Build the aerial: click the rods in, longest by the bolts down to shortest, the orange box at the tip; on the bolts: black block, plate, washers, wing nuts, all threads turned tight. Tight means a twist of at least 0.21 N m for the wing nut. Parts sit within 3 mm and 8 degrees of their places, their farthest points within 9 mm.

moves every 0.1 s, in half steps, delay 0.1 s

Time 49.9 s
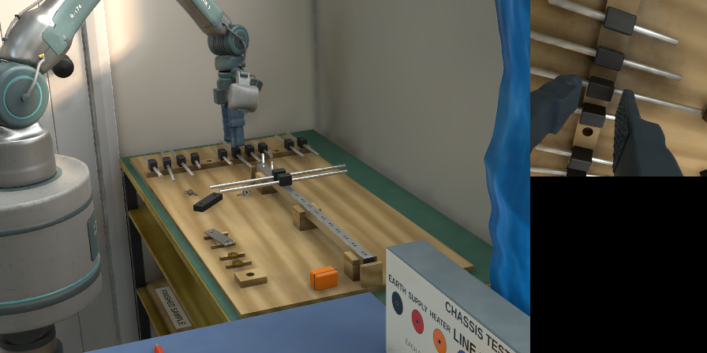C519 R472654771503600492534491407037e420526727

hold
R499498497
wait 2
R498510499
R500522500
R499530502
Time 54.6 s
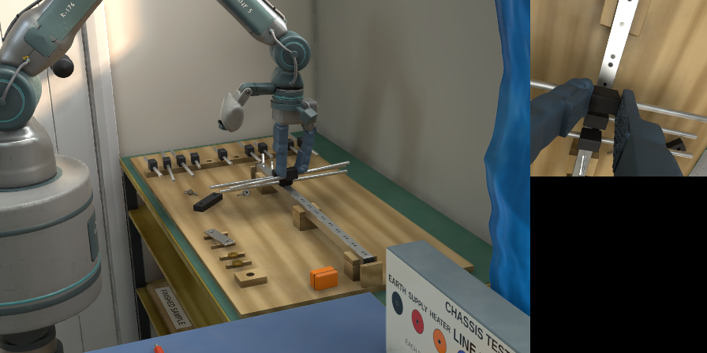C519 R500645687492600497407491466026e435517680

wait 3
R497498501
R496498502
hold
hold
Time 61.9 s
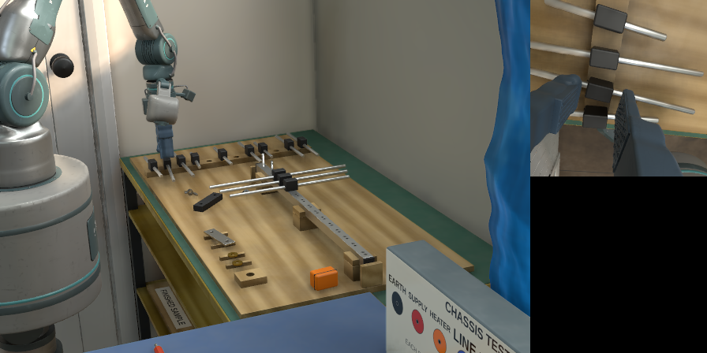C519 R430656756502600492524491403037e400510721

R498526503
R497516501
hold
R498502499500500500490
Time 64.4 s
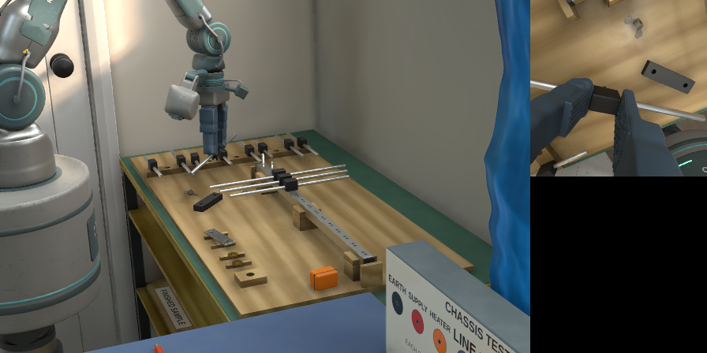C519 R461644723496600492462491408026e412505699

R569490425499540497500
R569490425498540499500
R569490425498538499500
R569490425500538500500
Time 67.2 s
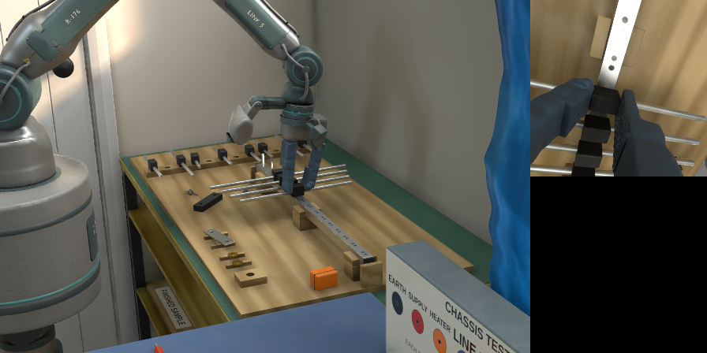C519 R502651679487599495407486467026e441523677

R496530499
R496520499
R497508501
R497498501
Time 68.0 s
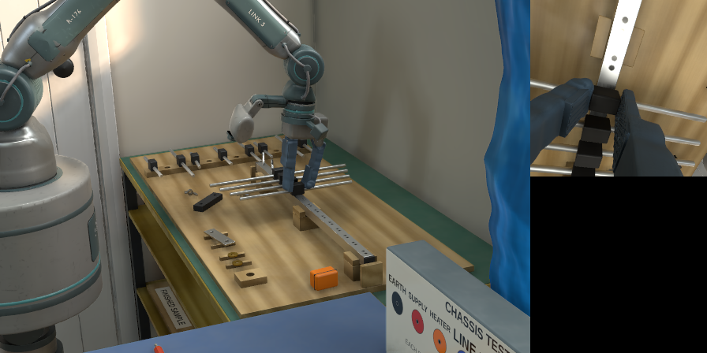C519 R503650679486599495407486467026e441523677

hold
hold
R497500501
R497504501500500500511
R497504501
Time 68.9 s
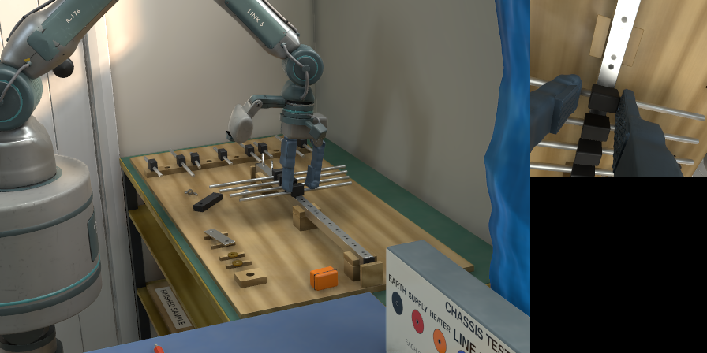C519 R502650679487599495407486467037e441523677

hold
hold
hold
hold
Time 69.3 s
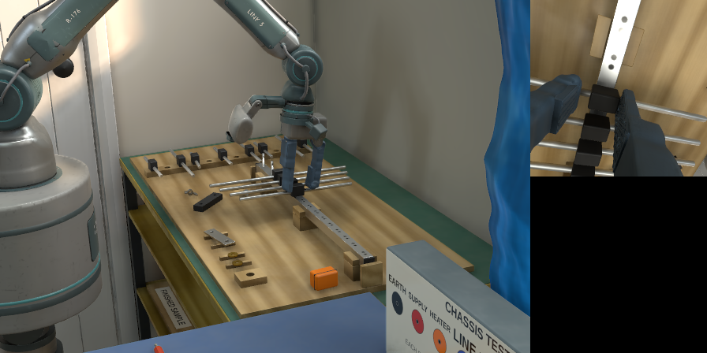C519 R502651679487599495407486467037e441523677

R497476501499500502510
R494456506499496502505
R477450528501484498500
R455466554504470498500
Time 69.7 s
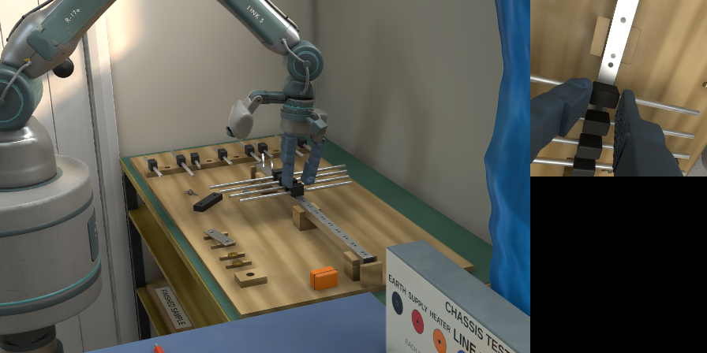C519 R502647680486599495407485466027e439521677

R439484575504460498500
R435496580503456499500
R433504580503454499500
R434504581506454499500
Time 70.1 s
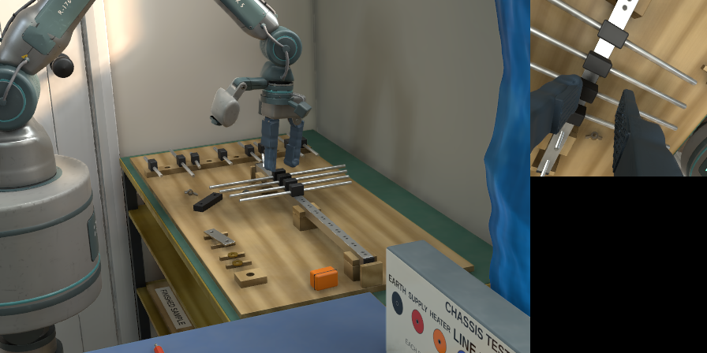C519 R492643692489599494418488444036e431514684

R433504580506454499500
R434504578503456499500
R434506578503456499500
R433506580503456499500
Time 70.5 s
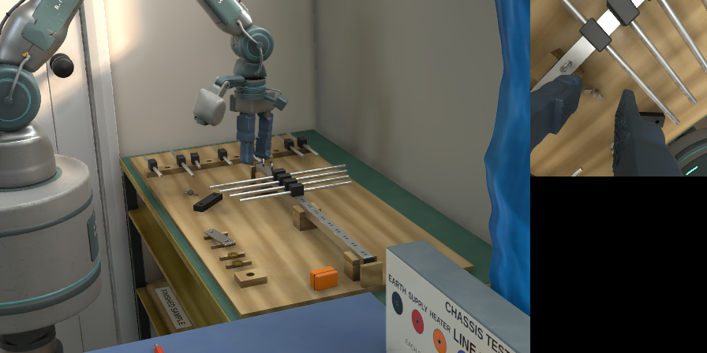C519 R481644706492599493437490423036e423510692

R434504578503454499500
R434504578503454499500
R434504578503456499500
R434506578503456499500
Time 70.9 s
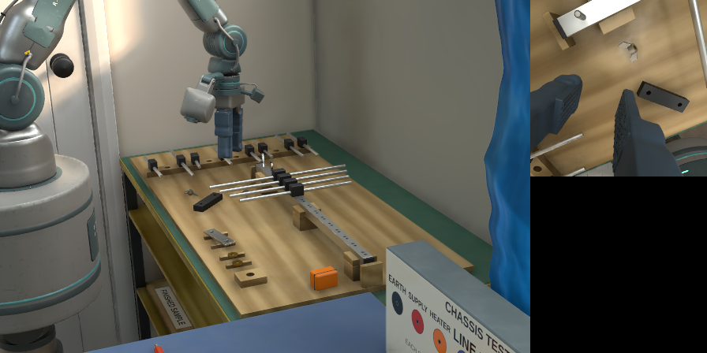C519 R466646725496600492468491406036e416508700

R435504580503456499500
R434506578502454501500
R435504577500454500500
R435506577500456500500
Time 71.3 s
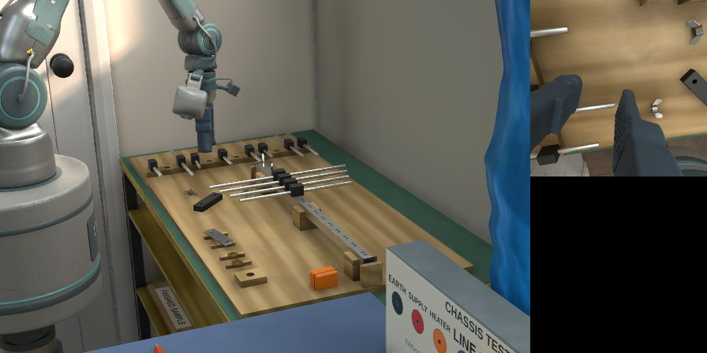C519 R455647739499600492494492400036e410508709

R436508575500458500500
R440514568500460500500
R460524546502472501500
R481532521502486501500
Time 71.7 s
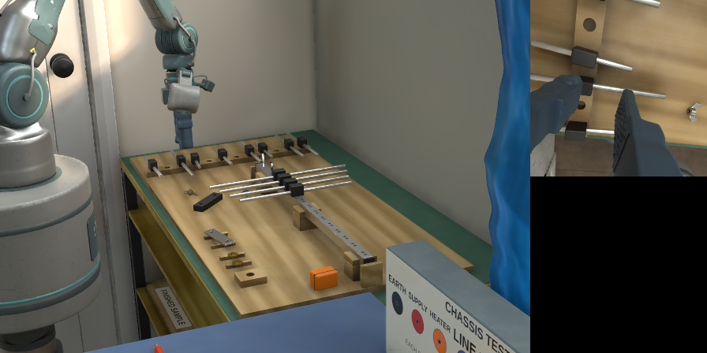C519 R442649755502600490525490404036e403510718

R495526504
hold
hold
hold
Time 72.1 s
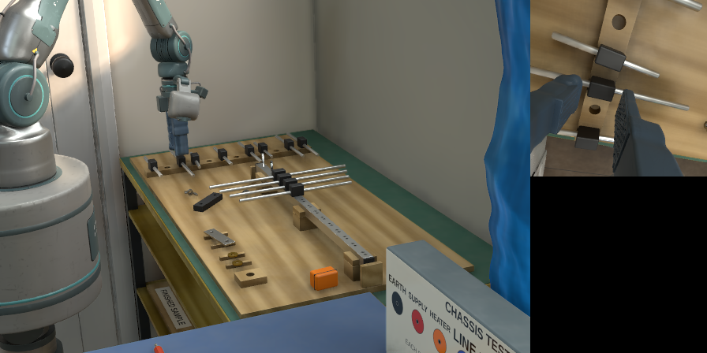C519 R439655760502600491534491407036e404513722

hold
R501510498501500498500
R500524500
R499532502501500498500
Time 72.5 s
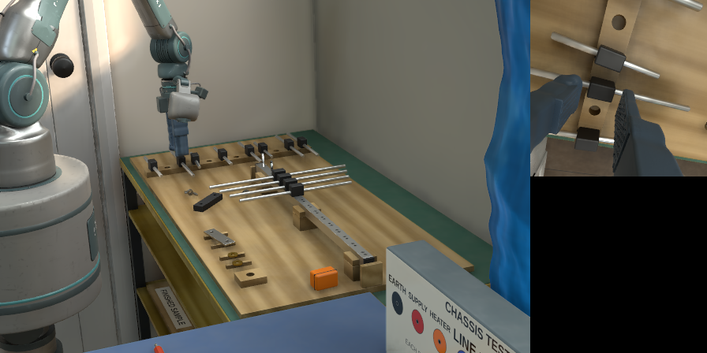C519 R439656759503600491534491406036e404513722

R498526503
R497514501
hold
R499504497500500500490
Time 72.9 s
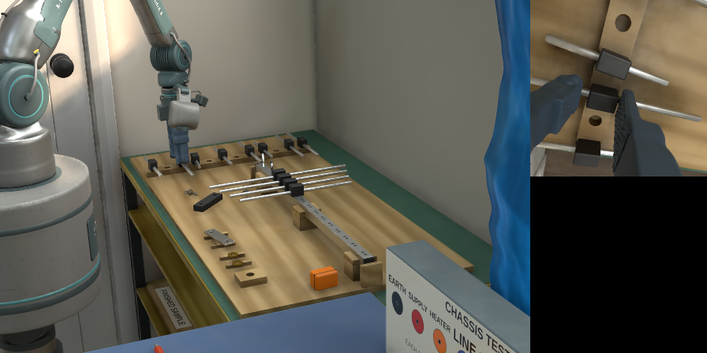C519 R439660760503600492534491406036e406516725

R499504497500500500490
R499502497500500500490
R499504497500500500490
R498502496500500500490
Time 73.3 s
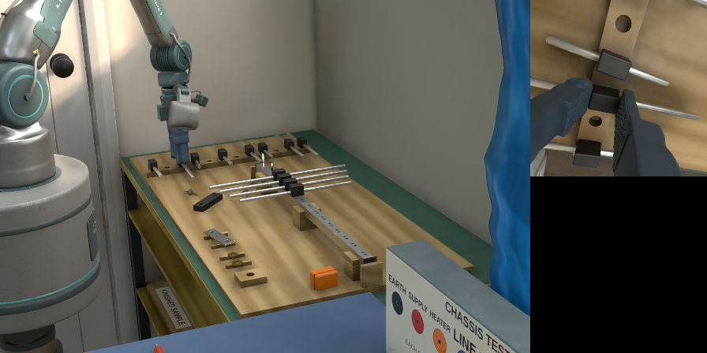C519 R439660760503600492534491406027e406516725

R498502496500500500490
R498502496500500500490
hold
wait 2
R498482496
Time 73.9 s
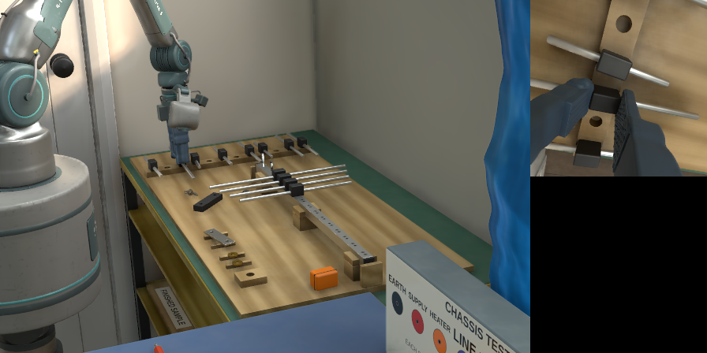C519 R439660760504600492534492406026e406516725

R502460494
R513434480500508500500
R525426462500518500500
R541444441500530500500
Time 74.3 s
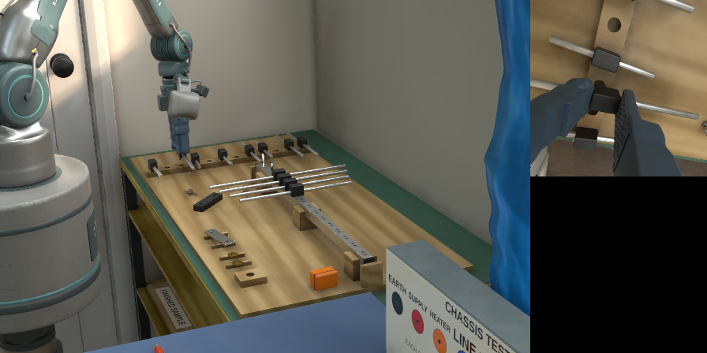C519 R440652758503600492531492405026e404512721

R552470429500536500500
R556488422497538501500
R557490420498538499500
R557490420498538499500
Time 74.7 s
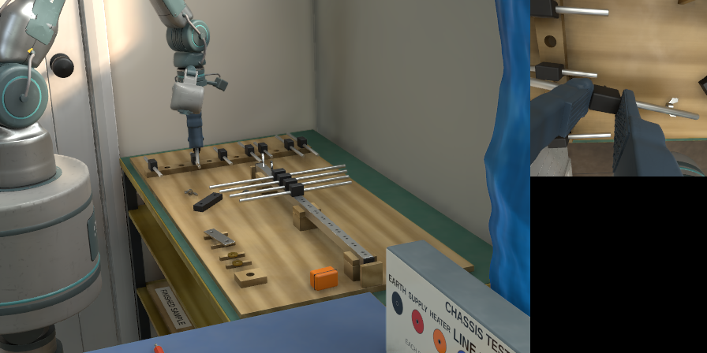C519 R451646744500600492507492401026e406507711

R557490420498540499500
R557490420498540499500
R556490422498538499500
R556490422498538499500
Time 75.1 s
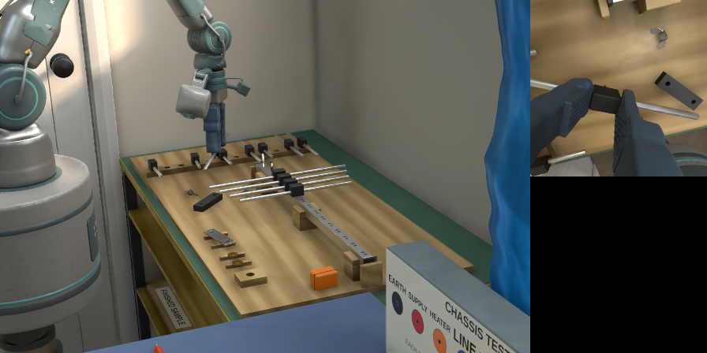C519 R462645729498600492480491402026e412507703

R556490422498538499500
R557490420500540500500
R557490420500540500500
R559490422498538499500
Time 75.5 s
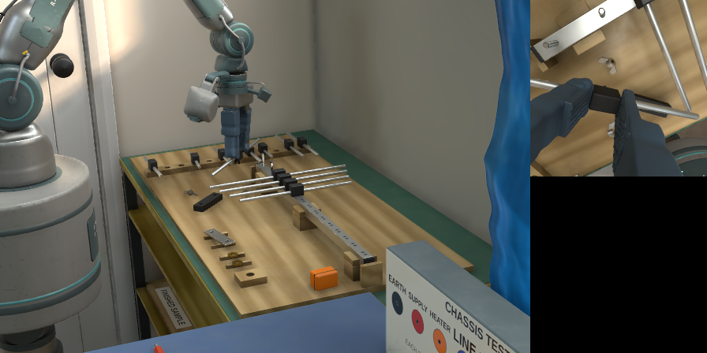C519 R474643713496600493454492412026e418507695

R556490422498538499500
R556490422498538499500
R556490422498538499500
R558490423498538499500
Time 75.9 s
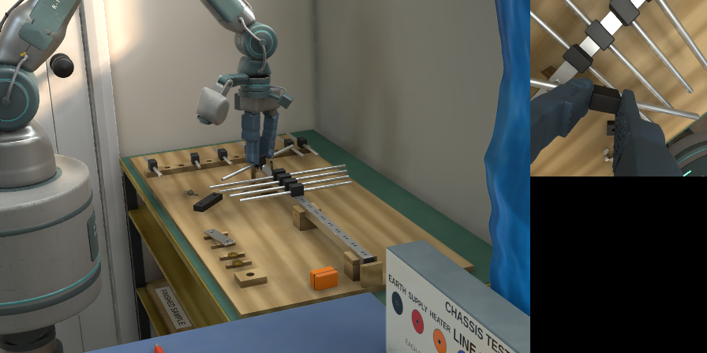C519 R485641698494600494432491427026e424509687

R555490424498540499500
R555490424500540500500
R555492424500538500500
R553498427498536499500
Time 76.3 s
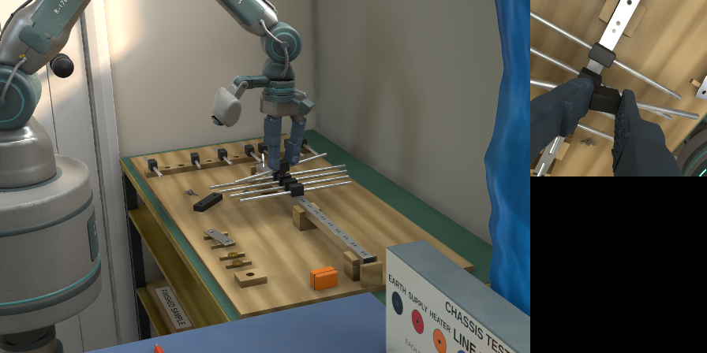C519 R497640682492600496415491448026e430513679

R546506437498532499500
R529520459498520499500
R512532482
R501524498499502497500
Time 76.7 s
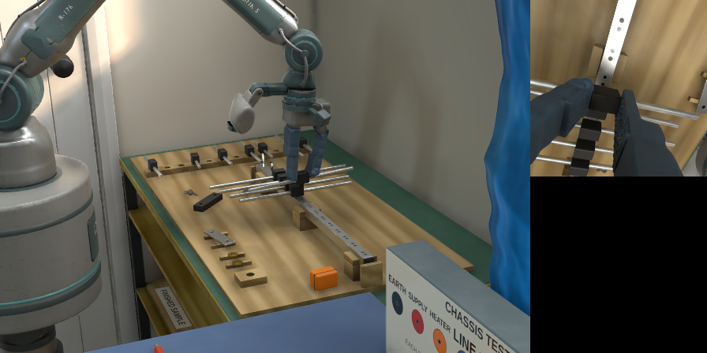C519 R505643671491600497407490465026e437518673

hold
hold
hold
hold
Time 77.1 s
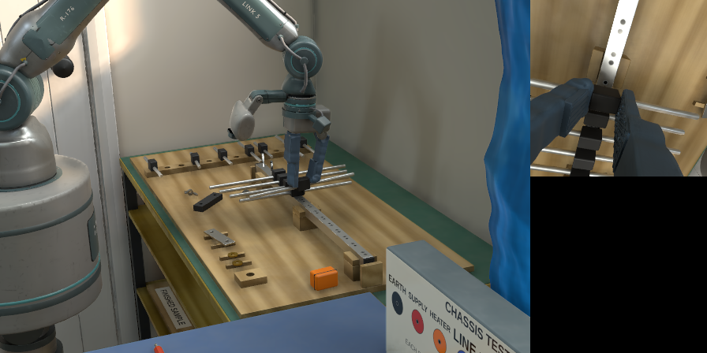C519 R505645671492600497407491465026e438520672

hold
hold
R498498503
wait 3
R497504501498500503500
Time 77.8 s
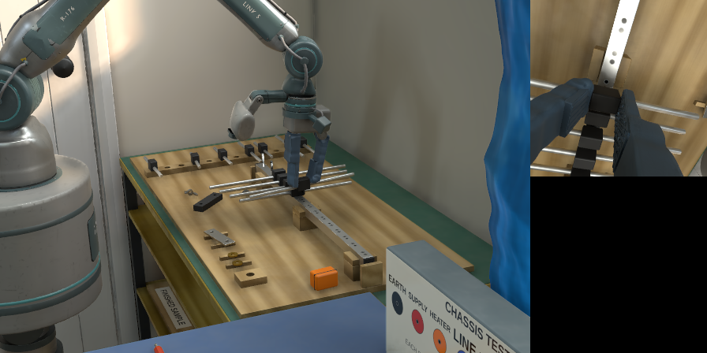C519 R505645671492600497407491465026e438520673

R497512501498500506500
R497518501497502508500
R497518501497502505500
R497514501498500503500
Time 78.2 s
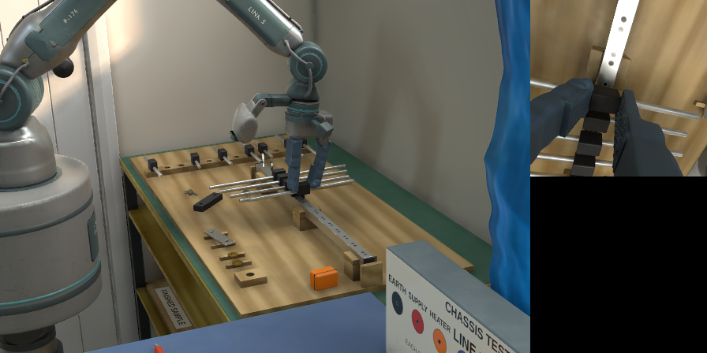C519 R505648671487599496407487466026e440522673

R496514502
R494518501
R494524501
R496526499
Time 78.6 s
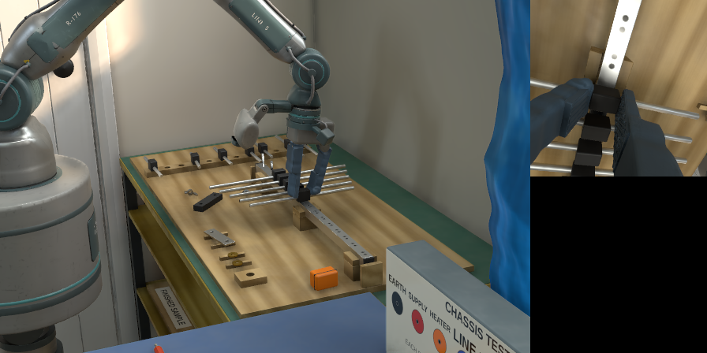C519 R505651671487599495407486466026e442524673

R494532501
R494534501
R494532501
R494522501
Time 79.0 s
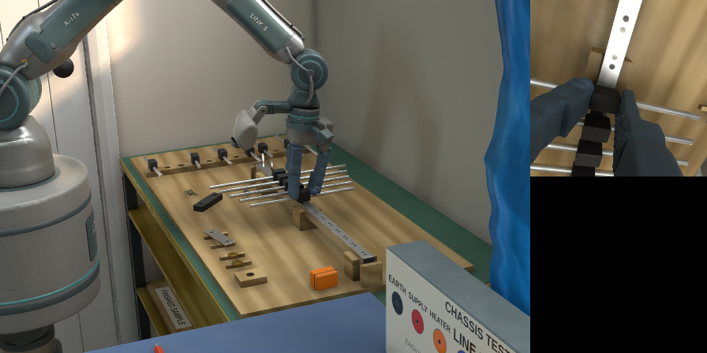C519 R505651671488599495407487466026e443525673

R494510501
R496500502
R496490502
R496488502
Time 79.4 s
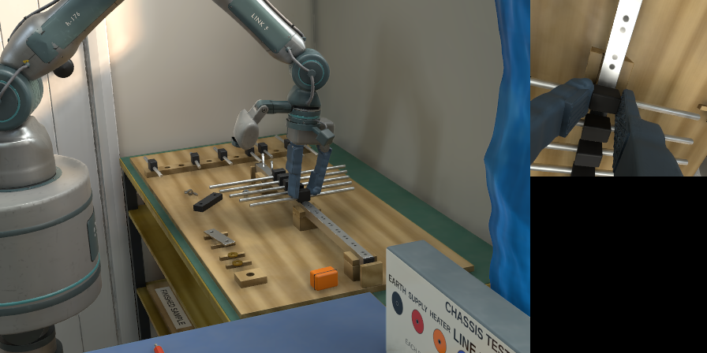C519 R505651671487599495407486466026e443525673

hold
hold
hold
R497500501
R497504501500500500511
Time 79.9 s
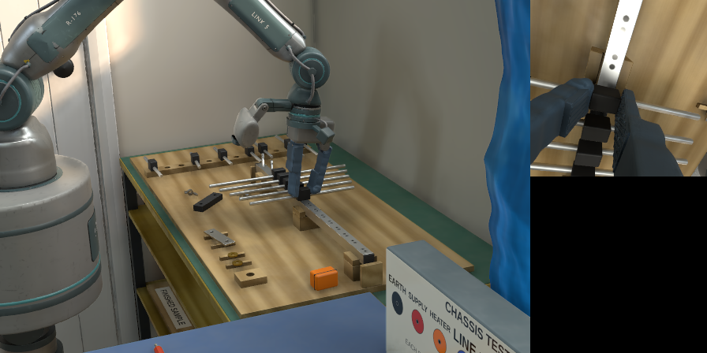C519 R505650671487599495407486466026e442524673

hold
hold
hold
R496498502
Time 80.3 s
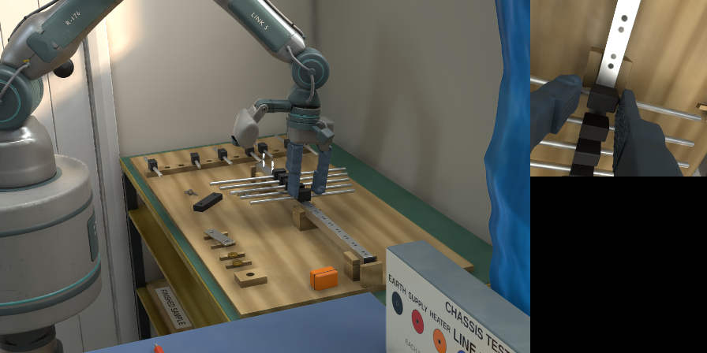C519 R505651671487599495407486466037e442524673

R498480503
R498460511500496500500
R501458542501484498500
R501474578503470499500
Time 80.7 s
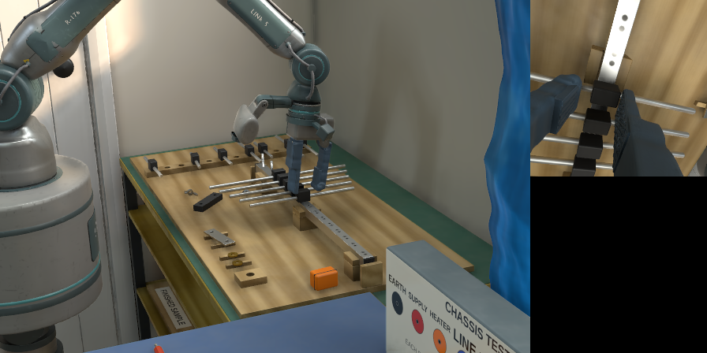C519 R505647672487599495407486465037e441523674

R505492601503460499500
R506500607504458498500
R505502604504458498500
R504502603504460498500
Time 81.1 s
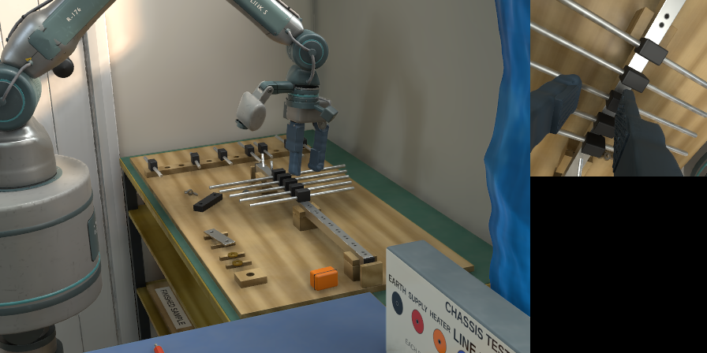C519 R506645690489599494418487444037e440522683

R504502603504460498500
R505502604504460498500
R505502604504458498500
R504504603504458498500
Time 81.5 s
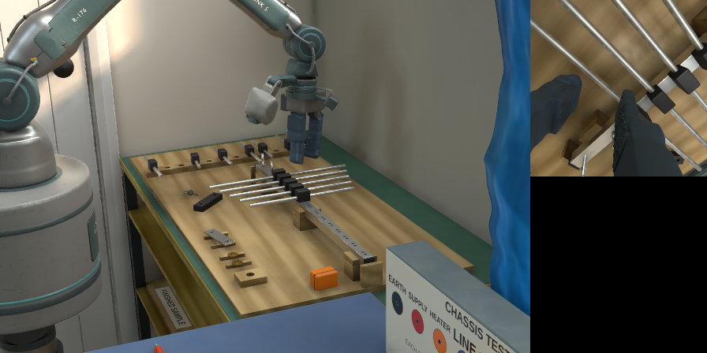C519 R508645710492599493437489423037e439525694

R504504603504460498500
R504502603504460498500
R505502601503460499500
R505502601503458499500
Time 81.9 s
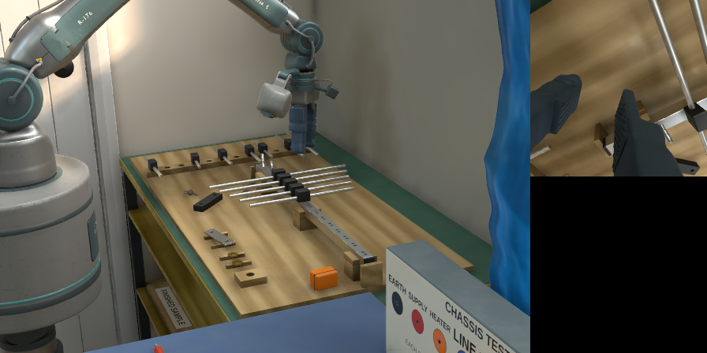C519 R509646731495600493462491408037e440530704

R505504601501458498500
R504504603501458498500
R504502603501460498500
R506502603501460498500
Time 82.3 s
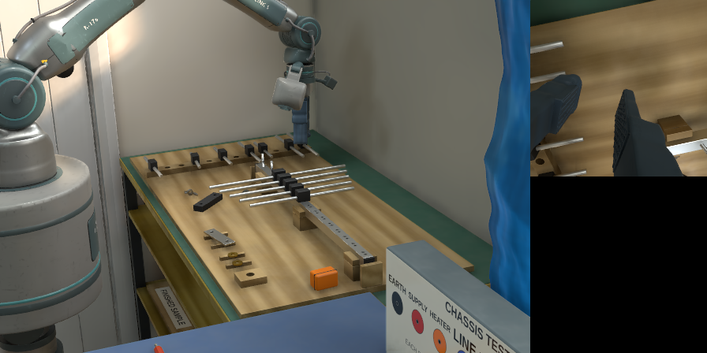C519 R510647752498600492490491401037e440538716

R508502601501460498500
R506504600501458498500
R505506597501460498500
R504510589501464498500
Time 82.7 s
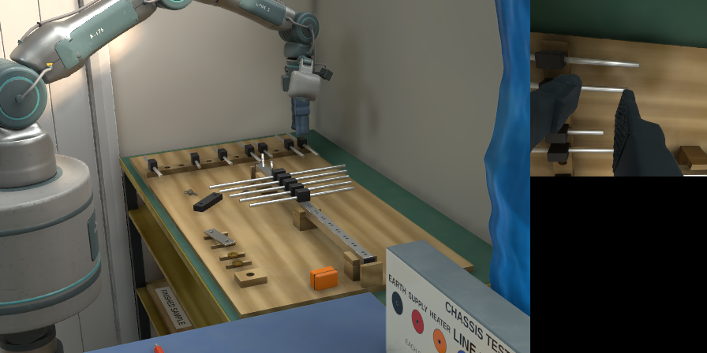C519 R512648771500600491515491401037e440550727

R502524559501476498500
R500534526501488498500
R498524506
hold
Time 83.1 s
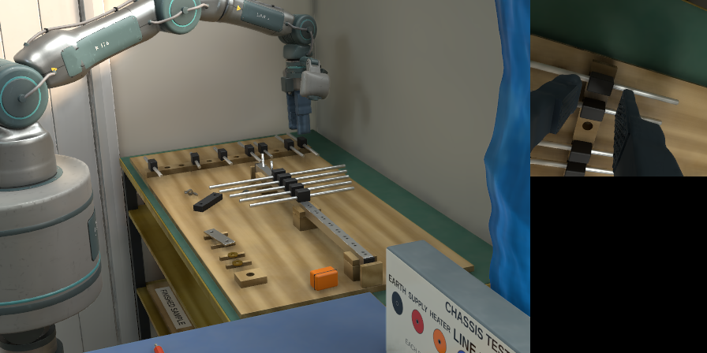C519 R513653786502600491536491407037e440564734

R498496499
hold
hold
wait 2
R497496493
